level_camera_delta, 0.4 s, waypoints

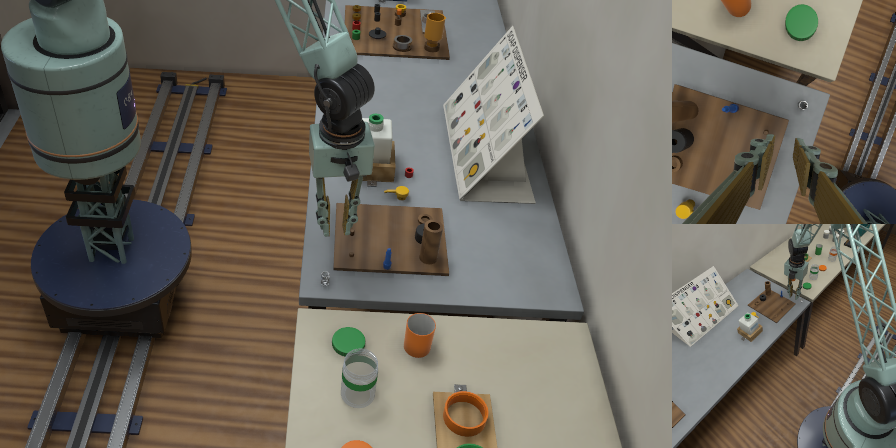R 46 1090 1175, 0 100 2, -99 0 -14, 32. Camera 1946, 3 68 73, 100 -4 0

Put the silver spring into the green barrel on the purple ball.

R480539427498500500500
